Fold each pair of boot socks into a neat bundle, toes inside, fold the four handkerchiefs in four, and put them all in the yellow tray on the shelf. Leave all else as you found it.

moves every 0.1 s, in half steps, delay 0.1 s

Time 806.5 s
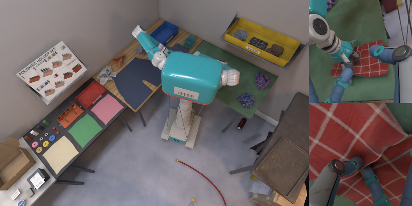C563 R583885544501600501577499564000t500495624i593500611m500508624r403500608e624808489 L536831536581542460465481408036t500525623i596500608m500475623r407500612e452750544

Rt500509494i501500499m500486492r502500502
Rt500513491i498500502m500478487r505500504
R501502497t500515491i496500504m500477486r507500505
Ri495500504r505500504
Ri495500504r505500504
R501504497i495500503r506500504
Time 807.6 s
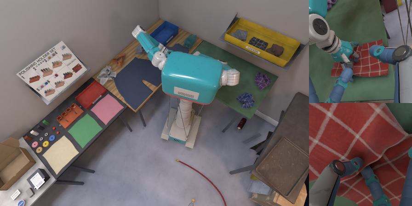C563 R583885544501600501577499564000t500495624i584500618m500508624r418500619e624808489 L536831536581542460465481408036t500525623i596500608m500475623r407500612e452750544

Ri496500502r505500502
Ri496500502
R501502497i496500502
hold
R501504497i498500501
hold
hold
Ri499500500
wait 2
R501498497
hold
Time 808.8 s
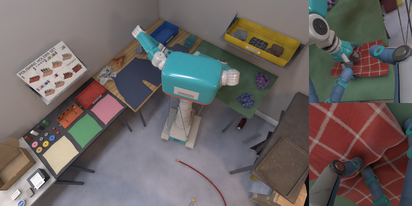C563 R583885544501600501577499564000t500495624i575500622m500508624r425500621e624808489 L536831536581542460465481408036t500525623i596500608m500475623r407500612e452750544

R501492497
R501484497
R500474500
R500470500498500501500
R499468498
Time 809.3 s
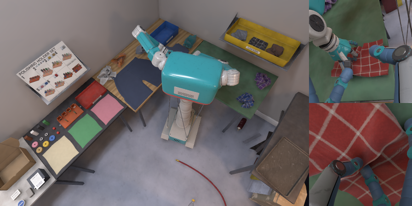C563 R583882544501600501577499564000t500495624i575500622m500507624r425500622e626807489 L536831536581542460465481408036t500525623i596500608m500475623r407500612e452750544

R499468498
R501468497
R501468497
R499468498
R499468498
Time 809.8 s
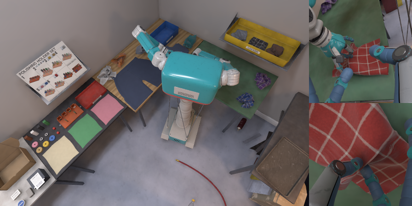C563 R583873544500600500577500564000t500495624i575500622m500507624r425500622e630805490 L536831536581542460465481408036t500525623i596500608m500475623r407500612e452750544

R502468499
R502468499
R499468498
R499468498
R499466498
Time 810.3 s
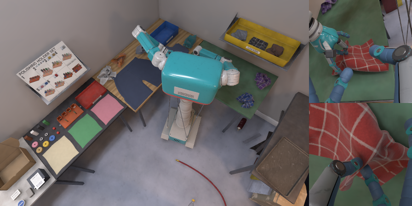C563 R583865544500600500577500564000t500495624i575500622m500507624r425500622e633803492 L536831536581542460465481408036t500525623i596500608m500475623r407500612e452750544

R501468497
R501468497e511484508
R501468497
R501468497
R501468497
